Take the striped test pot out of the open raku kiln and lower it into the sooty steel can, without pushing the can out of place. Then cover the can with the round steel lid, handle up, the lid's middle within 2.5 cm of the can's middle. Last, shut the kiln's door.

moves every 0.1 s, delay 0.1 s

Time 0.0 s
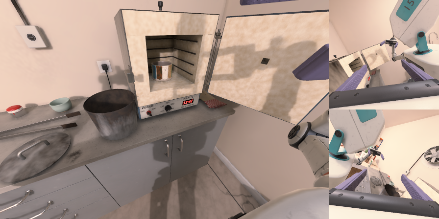C536 R523495286400507504500457590128e604562301 L442501270593507536534520408128e374567220 E477536

hold
E508497
E526492
E541487
E541487
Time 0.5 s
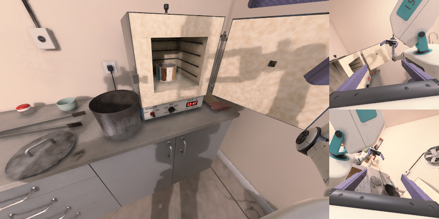C535 R526496285401507509506457590128e608563295 L445501272595507530528520406128e374567227 E480535

hold
hold
hold
hold
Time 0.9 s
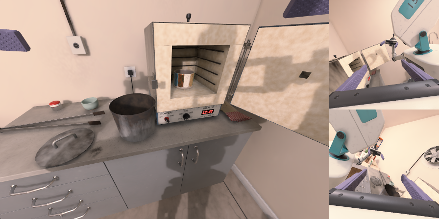C533 R532496280402507521516457589128e615564281 L450502278598507519517520404128e374568241 E487533

hold
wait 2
R496504514505501496491
R492509530511503491476
R488513544516504486500
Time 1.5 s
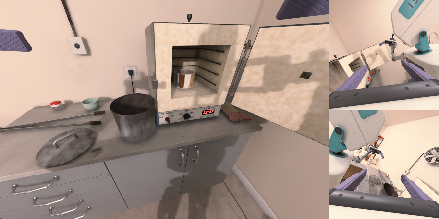C533 R531498284403510523515452586128e615563281 L451502278598507519517520403128e374568241 E487533

R487515553520505483466
R487517559522506481500
R488517561523506480485e503477504
R490517562524506478500e497478511
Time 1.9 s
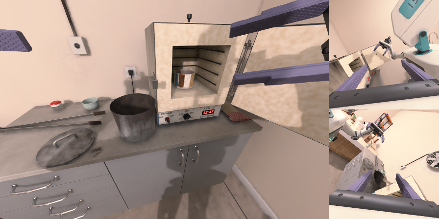C533 R525505308410526535504426567078e618556280 L451502278598507519517520404128e375568241 E487533

R492517562525507477487e490481517
R495516563525507476500e484487522
R498515563524506474490
R501515564524506472500
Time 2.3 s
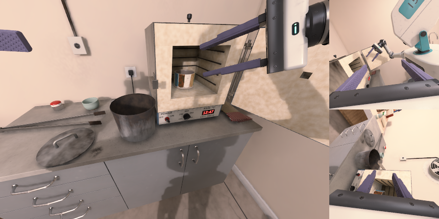C533 R522512335426539554478409536051e614548288 L451502278598507519517520404128e374568241 E487533

R504515564524506471494
R507514563522505470500
R511513562521505469500
R514513562520505468500
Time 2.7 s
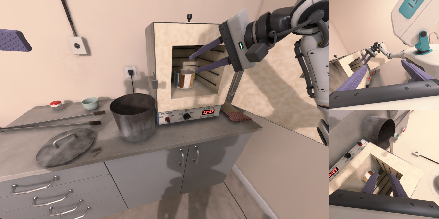C533 R524519363449546573441420509044e606545296 L451502278598507519517520404128e374568241 E487533

R517514560519505468500
R519514558517504468500
R521515555514503468500
R521515553513503469500
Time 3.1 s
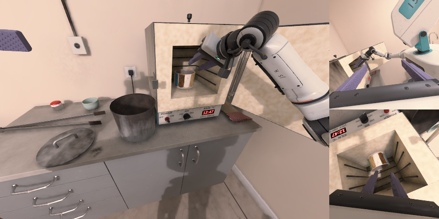C533 R532525389476543587410456497044e600543300 L451502278598507519517520404128e374568241 E487533

R521514549512503471500
R516511539509502476500
R512508528506502483500
R506503515504501491500
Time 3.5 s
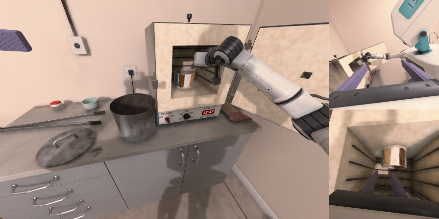C533 R540531408495536593400495496044e596543303 L451502278598507519517520403128e374568241 E487533

hold
hold
hold
hold
R500505509499500501500
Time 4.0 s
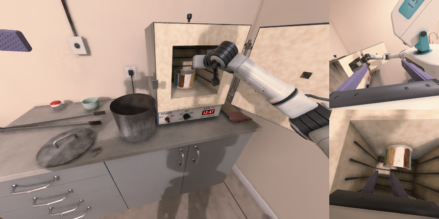C533 R541531410497534594400501497044e595543304 L451502278598507519517520403128e374568241 E487533

R499511518498500500500
R498514524497500500500
R497513525497500500500
R498512522498500500500
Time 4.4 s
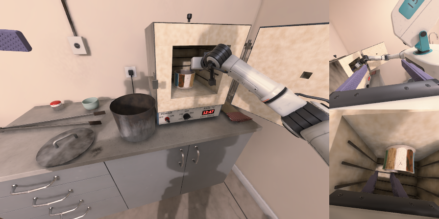C533 R541536418497537593400500497044e591543306 L451502278598507519517520403128e375568241 E487533

R499511519498500500500
R500510517
R499509514
R499509513499500500500
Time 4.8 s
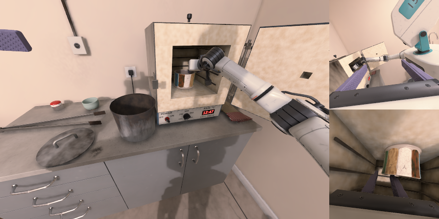C533 R540541426497539592400500497044e585542309 L451502278598507519517520404128e374568241 E487533

R500507512
R500503507
hold
hold
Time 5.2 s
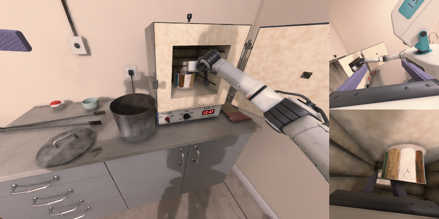C533 R540543430497540592400500497044e581542310 L451502278598507519517520403128e374568241 E487533

R500500499500500500460
R500501500500500500460
R501500500500500500460
R501500500
R500500500
R500500500500500500475
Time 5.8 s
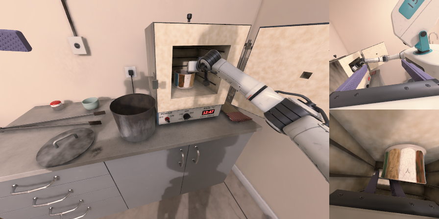C533 R540543430497540592400500497025e581542310 L451502278598507519517520403128e374568241 E487533

hold
hold
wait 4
R502499490
R504498480
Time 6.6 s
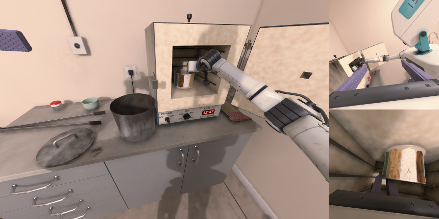C533 R540543430497540591400500497014e581542310 L451502278598507519517520403128e375568241 E487533

R506499472
R508498469e525510488
R508498468e525507487
R507499469e523505487
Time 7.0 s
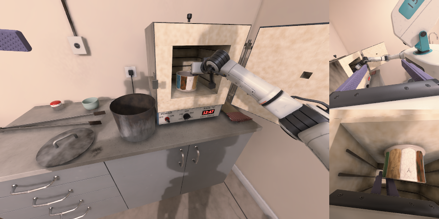C533 R543543418497541591400500497014e590545306 L451502278598507519517520403128e374568241 E487533

R506500473
R505502480501500500526
R503502489
hold
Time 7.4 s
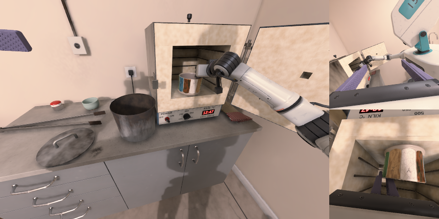C533 R546543407497540592400499497014e599547301 L451502278598507519517520403128e375568241 E487533

hold
hold
hold
R500499500499500500500
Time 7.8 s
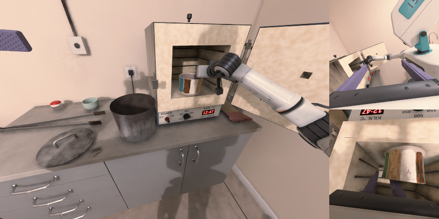C533 R546543407497540592400500497040e600547300 L451502278598507519517520403128e374568241 E487533

R500501499495500500500
R500502499490500499500
R500503498487500499500
R500503498487500500500
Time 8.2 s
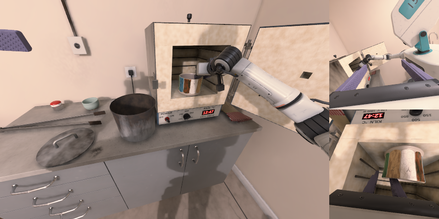C533 R546544406498549587400500497040e598545302 L451502278598507519517520403128e374568241 E487533

R501503498488500500500
R500502498490500500500
R500501499494500500500
hold
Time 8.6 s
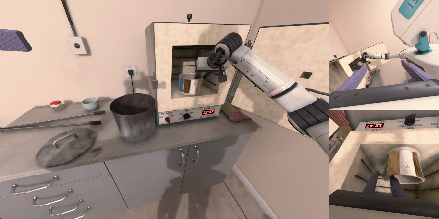C533 R546545406497563578400500497040e593540305 L451502278598507519517520403128e374568241 E487533

hold
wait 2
R500500500500500500460
hold
hold
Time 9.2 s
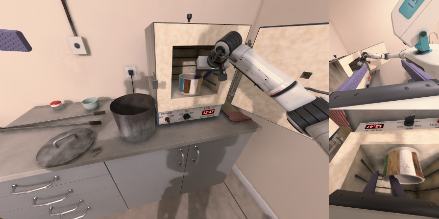C533 R546545406498563577400500497040e592539305 L451502278598507519517520403128e374568241 E487533

R500500500
hold
hold
hold
R501496498
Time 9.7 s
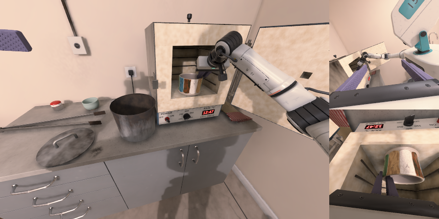C533 R546545406497563577400499497012e592539305 L451502278598507519517520403128e374568241 E487533

R501492496
R501489494
R501489495
R500491497
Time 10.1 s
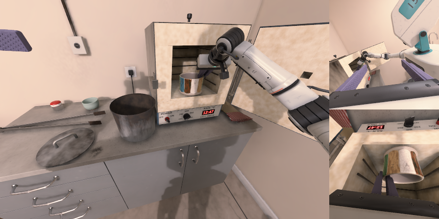C533 R546543404498564577400501497012e592538305 L451502278598507519517520403128e374568241 E487533

R499494498
hold
hold
hold
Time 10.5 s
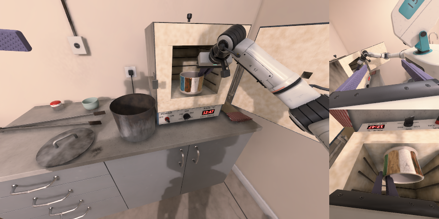C533 R546541403498564577400501497012e592538305 L451502278598507519517520403128e374568241 E487533

hold
hold
R499497499
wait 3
R503498488499500503500
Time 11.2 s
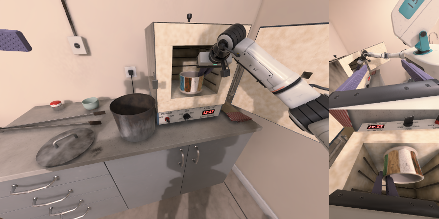C533 R546541403498564577400501497012e592537305 L451502278598507519517520403128e374568241 E487533

R507497475499500504500
R509497464499500504500
R507498457498500504500
R504498453
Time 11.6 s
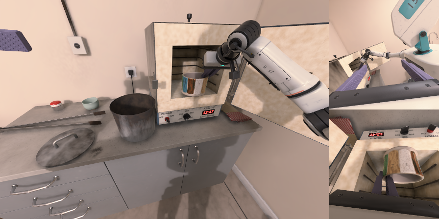C533 R549541392495565576400496497012e599538301 L451502278598507519517520403128e374568241 E487533

R502498450499500502500
R501499449
R499502451500499501500
R494514459
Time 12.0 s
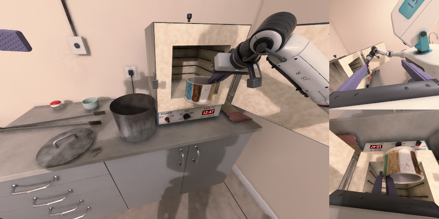C533 R550540370494565576400495496012e609539294 L451502278598507518517520403128e374568241 E487533

R489528469499499501500
R485539484499498501500
R482544495
R482546499499499501500
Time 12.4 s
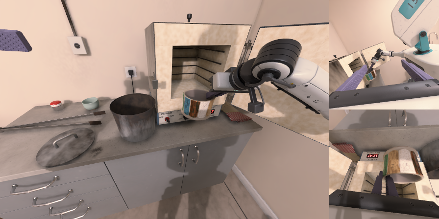C533 R545554360492565576400495494012e614542288 L451502278598507519517520403128e374568241 E487533

R481546499499498501500
R482545499500498501500
R482544499500498501500
R485540500
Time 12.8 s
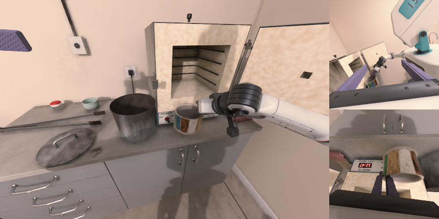C533 R537575360491565576400495492012e613550289 L451502278598507519517520403128e374568241 E487533

R489533500499499501500
R493523500
R498516501
R499512501
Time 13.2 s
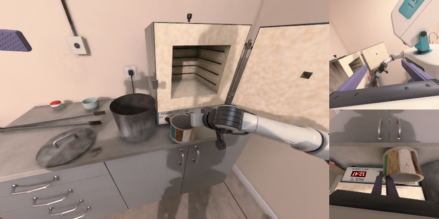C533 R533588360490565575401495491012e610557289 L451502278598507519517520403128e374568241 E487533

R500511501500499500526
R499506500
R500502499
hold
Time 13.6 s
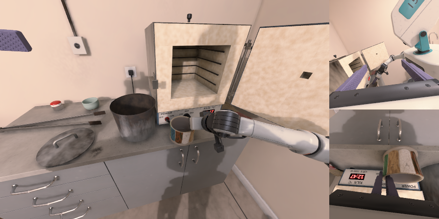C533 R532592361490565575401495490012e611558289 L451502278598507519517520403128e374568241 E487533

hold
hold
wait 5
R501500501
hold
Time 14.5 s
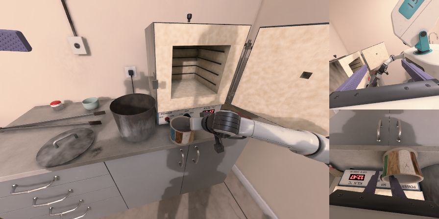C533 R533592361489566575401495490038e611558288 L451502278598507519517520403128e374568241 E487533

hold
hold
R500488497 L507508509496499503492
R500476495 L516517520491499507477
R501467492501501499500 L523524529487498510500
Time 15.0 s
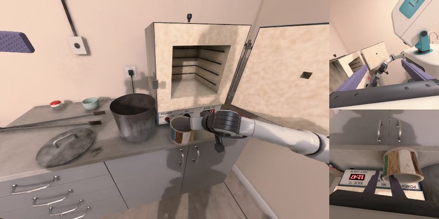C533 R533590361489565575401495490038e611557288 L452503279598509519517518403128e374567242 E487533

R502462491503501499500 L528530535484496512461
R503457488504500498500 L531533538482494513500
R506456487504499498497 L532534538481492514482
R513462488500499501500 L532535538479490514500
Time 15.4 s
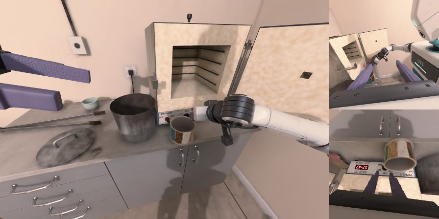C533 R534574356491563577400497491038e611552290 L463516294594530519520498402089e376559250 E487533

R520470489494499503500 L532536537478487514486
R526475488491500504500 L532537537478483515500e524476532
R531478486491502504493 L531537536479480515489
R535478484493504504500 L530538535480477515500
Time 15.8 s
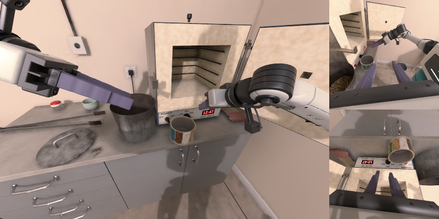C533 R542559351488567573401493490035e617545285 L477531310581555520540474412060e384549263 E487533

R538477482495506504495 L528539535482474515495
R541476480496508503500 L527540535485471515500
R543475479497509503497 L526540535488470516500
R545475478498510503500 L524540535493470516500
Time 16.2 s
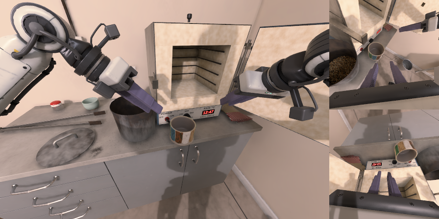C533 R558549343490572569401487499023e625539273 L490548325556578527575466443044e398538275 E487533

R546476477499511504497 L523539534498470516500
R546478476500512505500 L521537533503472516500
R547479476502513506497 L519534531506475516500
R548480475503514507500 L515527525507481513500
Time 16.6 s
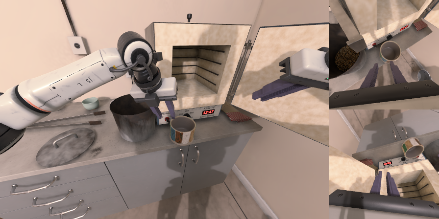C533 R578539333497573569403481516017e632535255 L500566340521589539597485483044e421530284 E487533

R548481474503514508500e504500449 L511519518506486509500
R547482474504514508500 L506510510504493505500
R547483475504514508496
R548484474504514508500
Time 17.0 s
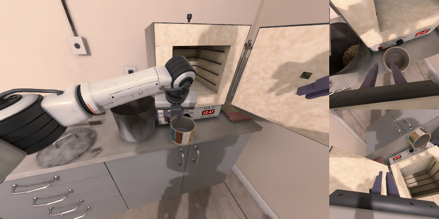C533 R599530322503569573411468534014e634535232 L504575348498588548600500503044e438528286 E487533

R548484474504515509500
R549484474505515509500
R548485474506515509500e493509477
R549485474506515509500e494508481
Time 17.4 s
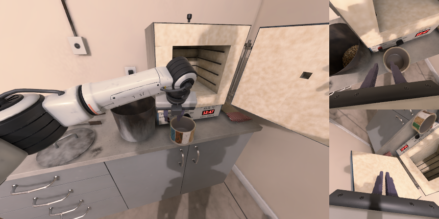C533 R620523310510565576426454549009e631538216 L504575349498587549600500503044e438528286 E487533

R549485475506515510503e495506486
R550485477506515511503
R551484481507514512503 L500500500500499500500
R552484487509513514503
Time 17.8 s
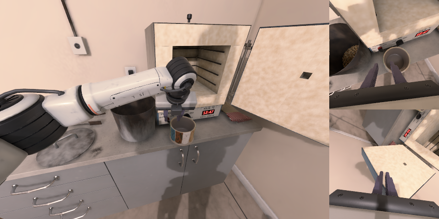C533 R642516299517559579447439558009e629542209 L504575349498587549600500503044e438528286 E487533

R552483496511511516496
R548482511513506518500
R542482527515502520500
R530485542517496519500
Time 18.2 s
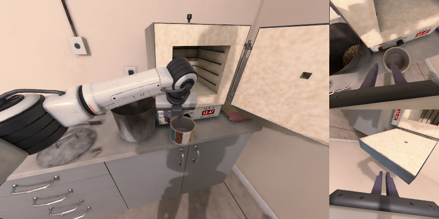C533 R664509298514551585473419553011e630540212 L504575349498587549600500504044e438528286 E487533

R517488553517492517500e509503545
R506490557516489514500
R499492557515487511500
R496494545511490508500
